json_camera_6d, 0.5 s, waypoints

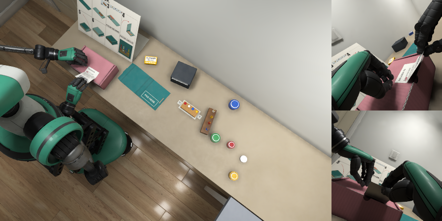R -463 -164 1107, 27 -71 65, 29 -59 -76, 0, tips 15 43 124, 20 53 125, 4 53 126, -13 48 122, -27 50 109. L -456 -263 1149, 59 22 78, -81 17 56, 0, tips 14 -35 121, 22 -47 124, 4 -48 124, -13 -51 121, -28 -53 109. Base. Camera 1162, 0 -23 -97
{"right": {"position": [-0.463, -0.164, 1.107], "rotation": [-0.917, -0.395, -0.048, 0.292, -0.587, -0.755], "gripper": 0.000, "thumb": [0.015, 0.043, 0.124], "index": [0.020, 0.053, 0.125], "middle": [0.004, 0.053, 0.126], "ring": [-0.013, 0.048, 0.122], "little": [-0.027, 0.050, 0.109]}, "left": {"position": [-0.456, -0.263, 1.149], "rotation": [0.011, 0.962, -0.274, -0.809, 0.169, 0.563], "gripper": 0.000, "thumb": [0.014, -0.035, 0.121], "index": [0.022, -0.047, 0.124], "middle": [0.004, -0.048, 0.124], "ring": [-0.013, -0.051, 0.121], "little": [-0.028, -0.053, 0.109]}, "base": [0.000, 0.000, 0.000]}

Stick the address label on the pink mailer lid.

{"right": {"position": [-0.462, -0.165, 1.107], "rotation": [-0.917, -0.396, -0.049, 0.293, -0.586, -0.755], "gripper": 0.000, "thumb": [0.018, 0.068, 0.112], "index": [0.020, 0.040, 0.119], "middle": [0.005, 0.043, 0.121], "ring": [-0.013, 0.048, 0.122], "little": [-0.028, 0.050, 0.109]}, "left": {"position": [-0.464, -0.273, 1.168], "rotation": [0.011, 0.962, -0.273, -0.807, 0.170, 0.566], "gripper": 0.001, "thumb": [0.015, -0.032, 0.123], "index": [0.021, -0.049, 0.125], "middle": [0.004, -0.049, 0.125], "ring": [-0.013, -0.051, 0.121], "little": [-0.027, -0.053, 0.109]}, "base": [-0.001, 0.000, 0.000]}
